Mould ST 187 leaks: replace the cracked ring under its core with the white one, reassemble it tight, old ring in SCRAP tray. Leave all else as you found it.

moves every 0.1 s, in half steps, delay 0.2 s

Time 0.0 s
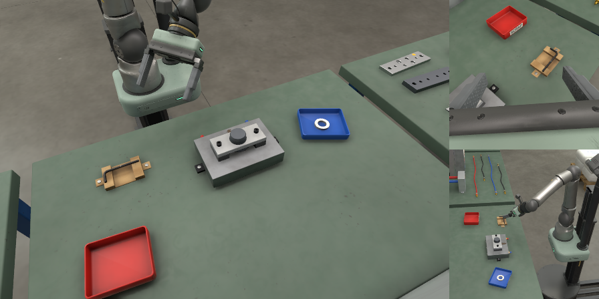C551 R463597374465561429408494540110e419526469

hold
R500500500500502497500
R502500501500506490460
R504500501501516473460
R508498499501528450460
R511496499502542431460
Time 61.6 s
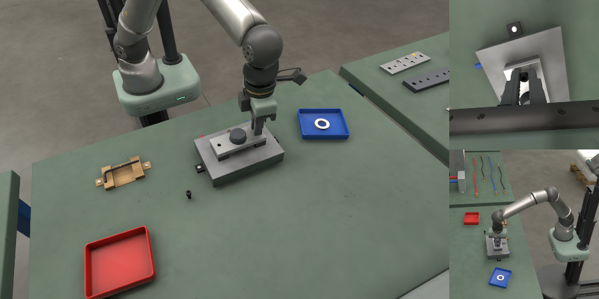C551 R518627371500600500533500406012e464546440

R500500500500388500500
R500500500500384500500
R500500500500382500500
R500500500500382500500
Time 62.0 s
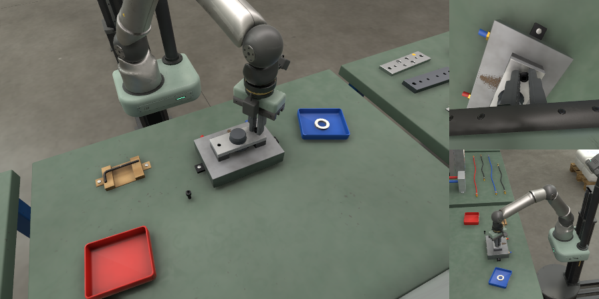C551 R518627371500600500592500460012e460545436

R500500500500384500500
R500500500500382500500
R500500500500382500500e489498489
R500500500500382500500
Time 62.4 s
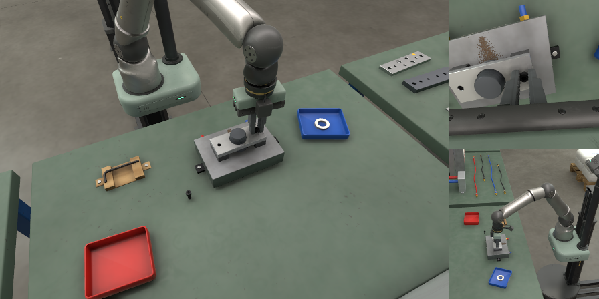C551 R518627371500600500588500547012e456545432

R502502501500382500500
R502502501500384500500
R502502501500384500500
R502502501500382500500
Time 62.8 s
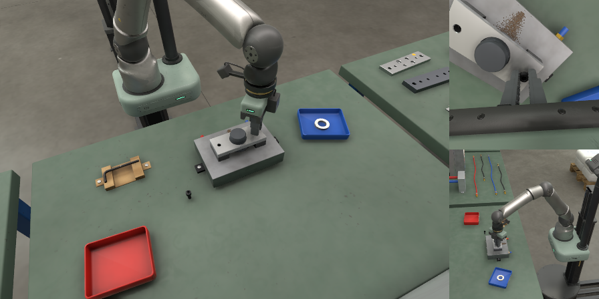C551 R517627371500600500519500598012e453545429

R502502501500382500500
R502502501501382498500
R502502501501384498500
R502502501500390500500
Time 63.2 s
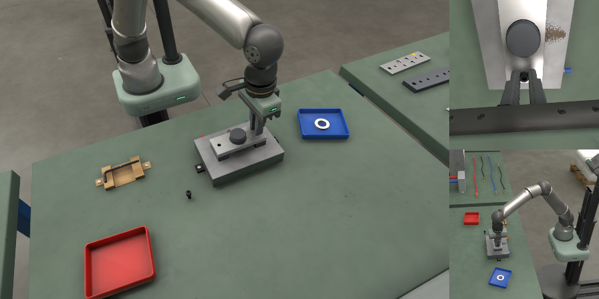C551 R517627371500600500435500576012e449546425

R502502501500404500510
R502502501500444500509
R500502500500482500500
hold
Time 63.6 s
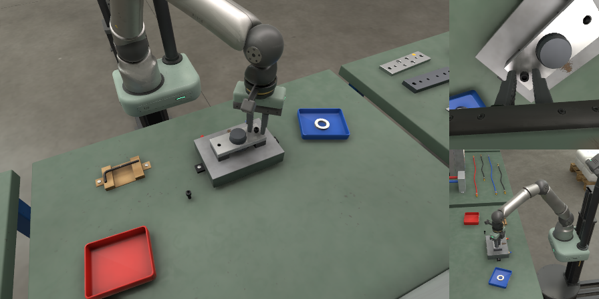C551 R518627371500600500402500520021e447547422

R500500500500508500500
R500500500500542500500
R500500500500580500500
R499500502500602500500
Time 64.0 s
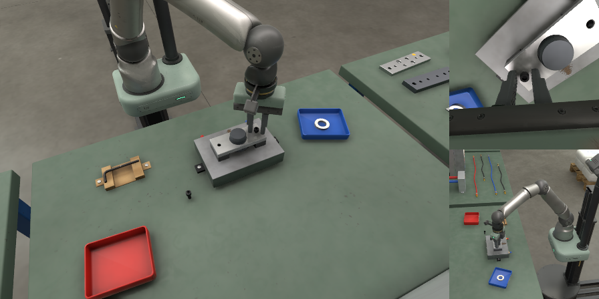C551 R518628371500600500405500532021e447547423

R500500500500612500500
R500498500500616500500
R500498500500618500500
R500500500500618500500
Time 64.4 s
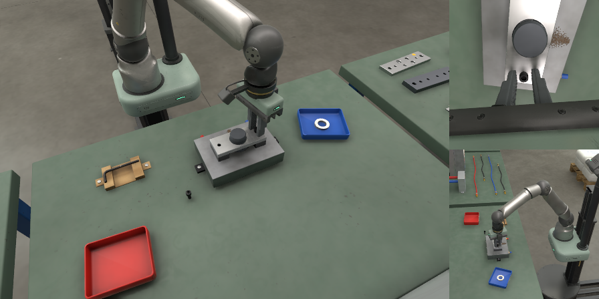C551 R518628371500600500459500591021e450546426

R500502500500616500500
R500500500500616500500
R500500500500618500500
R500500500500618500500
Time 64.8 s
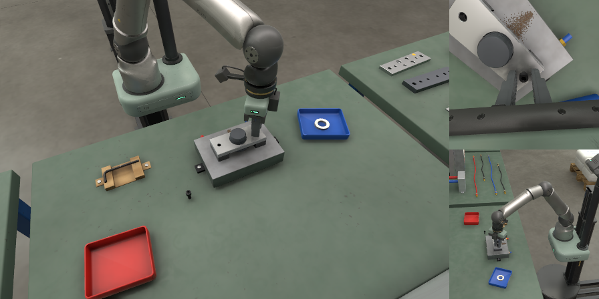C551 R518627371500600500546500589021e454545430

R500500500500618500500
R500500500500616500500
R500500500500616500500
R500500500500618500500
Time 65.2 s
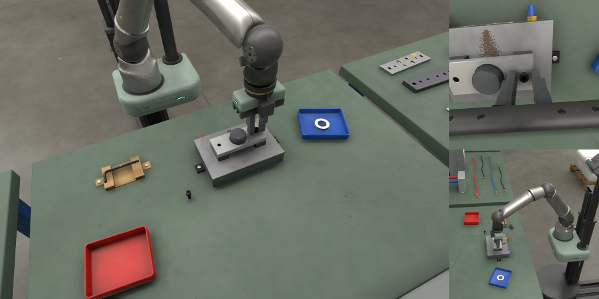C551 R518628371500600500598500520021e457545434

R500500500500618500500
R500500500500616500500
R500500500500616500500
R500500500500610500500
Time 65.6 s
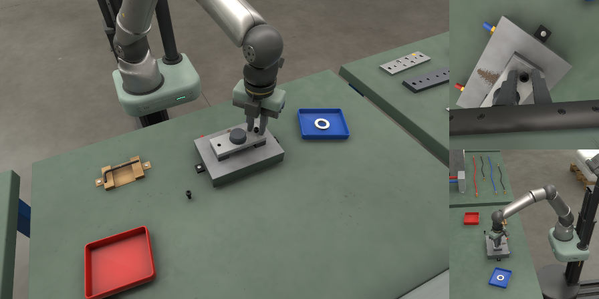C551 R518627371500600500577500436021e461545438

R500500500500594500500
R500500500500556500500
hold
R500500500500502500500
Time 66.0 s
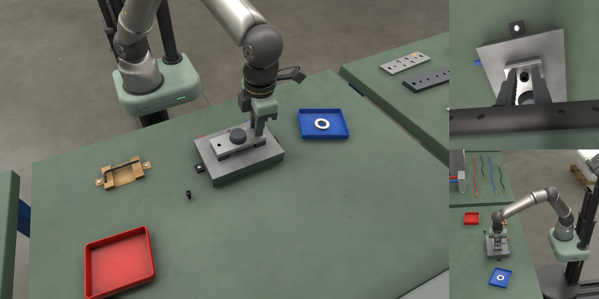C551 R518627371500600500521500402021e464546440

hold
R500500500500500500479
hold
hold
hold
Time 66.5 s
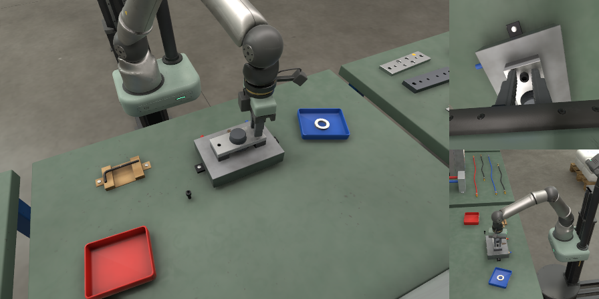C551 R518628371500600500520500402012e464546440

R500500500500492500500
R500500500500460500500
R500500500500426500500
R500500500500404500500
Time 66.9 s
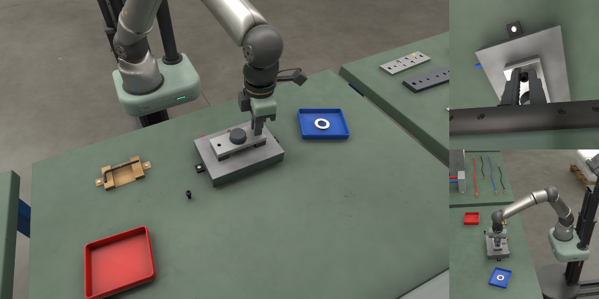C551 R518627371500600500526500403012e464546440

R500500500500394500500
R500500500500390500500e487498490
R500500500500388500500
R500500500500390500500
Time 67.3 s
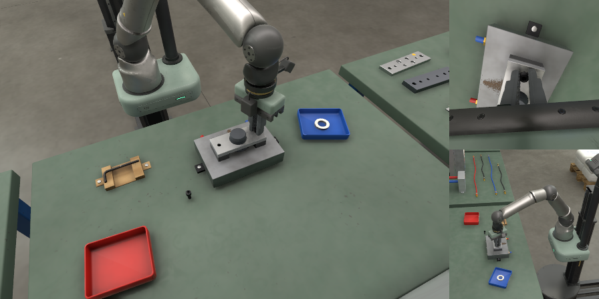C551 R518627371500600500584500446012e460545437

R500500500500390500500
R500500500500390500500
R502500501500390500500
R502500501500390500500
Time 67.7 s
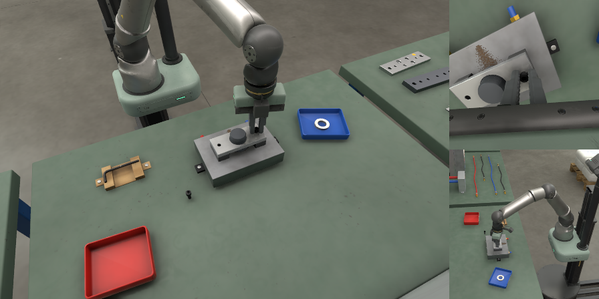C551 R518627371500600500596500527012e457545434

R502500501500388500500
R502500501500388500500
R502500501500390500500
R502500501500390500500
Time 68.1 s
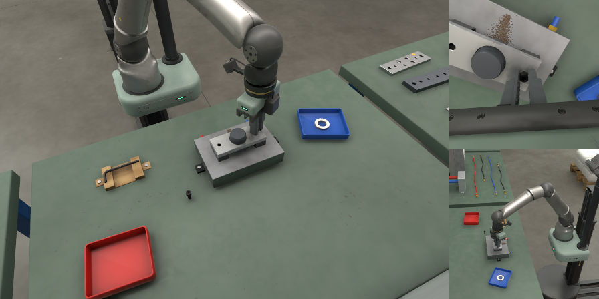C551 R518627371500600500543500590012e453545430

R502500501500390500500
R502500501500390500500
R502500501500388500500
R502500501500388500500
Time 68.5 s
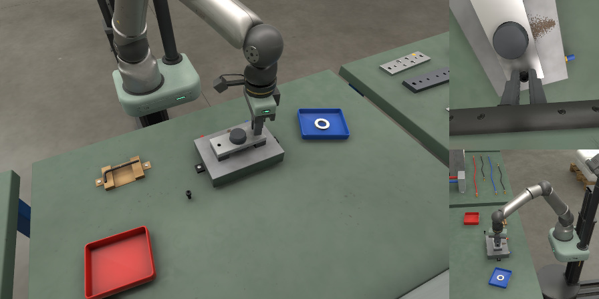C551 R518627371500600500462500592012e450546426

R502500501500390500500
R502500501500390500500
R502500501500390500500
R500500500502398501500
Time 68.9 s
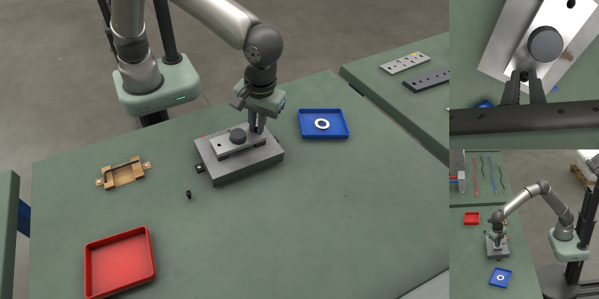C551 R518627371500600499406500533012e446547422

R500500500503412500500
R500500500501446498500
hold
hold
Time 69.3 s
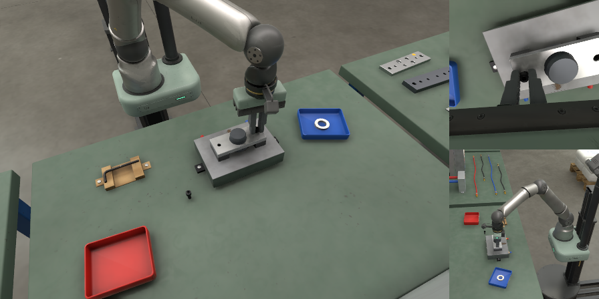C551 R518627371500600500407500463012e444548419

hold
R500494500
R502488501
R502474501500504500500
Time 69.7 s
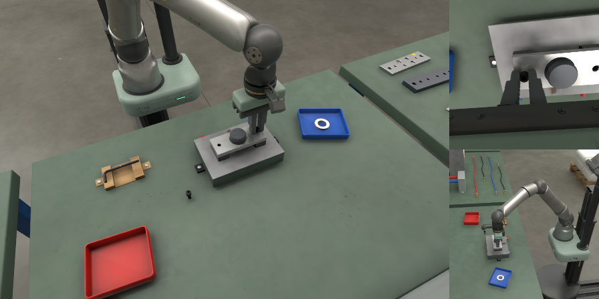C551 R518627371500600500408500460012e443548419

R499464502500508500500
R493460500500518500500
R482464497500528500500
R458470493500532500500
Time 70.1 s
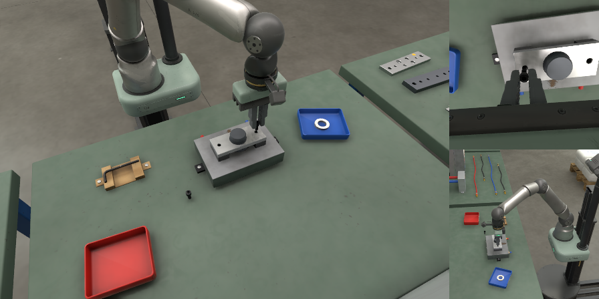C551 R517620371500600500405500467012e443546421

R431476488500534500500
R411488485502536501500
R399506483502538501500
R395528483499538502500
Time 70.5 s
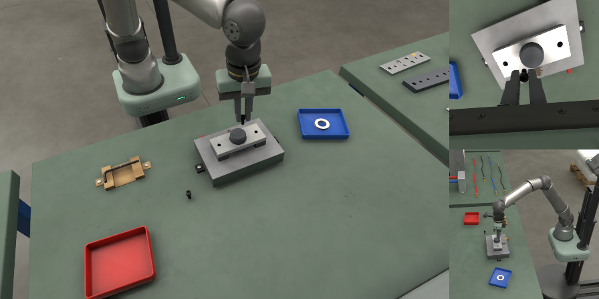C551 R504615369500600500400500493012e435540426

R395544483499536502500
R396560481500536500500
R398570482500536500500
R408570485500536500500
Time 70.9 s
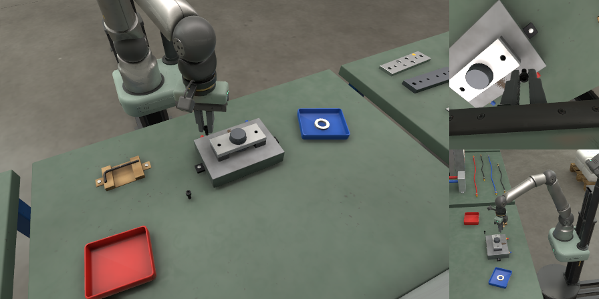C551 R480624365500600500402500521012e426536432

R421562488500536500500
R449546491500534500500
R475530496500530500500
R491518498500522503500
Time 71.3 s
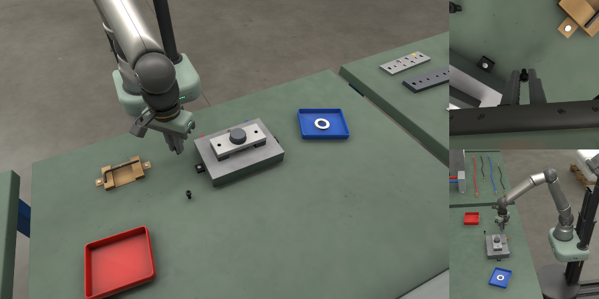C551 R463637363501600500412501547012e422536431

R498514499500512500500
R500510500500506500500
R500504500
hold
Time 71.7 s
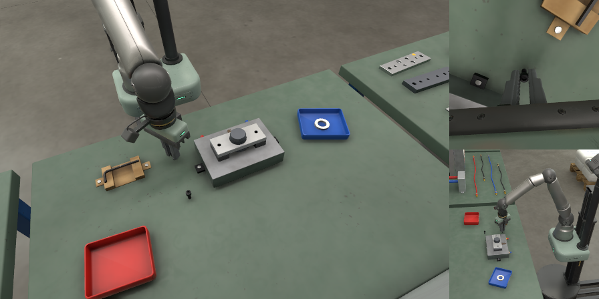C551 R462641362500600500418500557012e423536430

R500500500500498500510
R500500500500500500509
R500500500500500500500
hold
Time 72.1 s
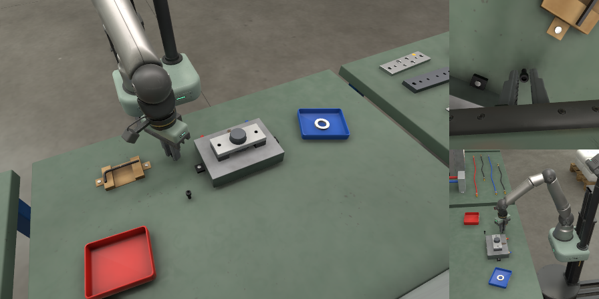C551 R462641362500600500418500557021e423537430

hold
hold
hold
R500490500
R502478501
